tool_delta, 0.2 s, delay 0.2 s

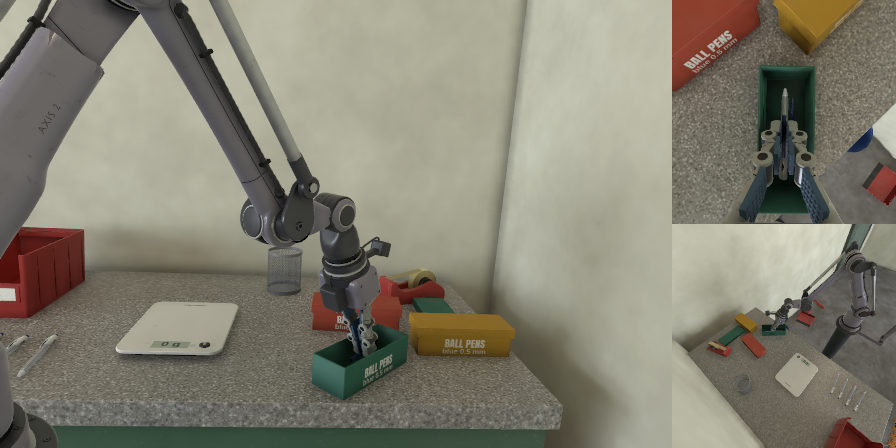R 61 323 684, 25 92 28, 75 0 -66, 5. Camera 371, 1 19 98, 100 -5 0

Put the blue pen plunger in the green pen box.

R495500511500500500501
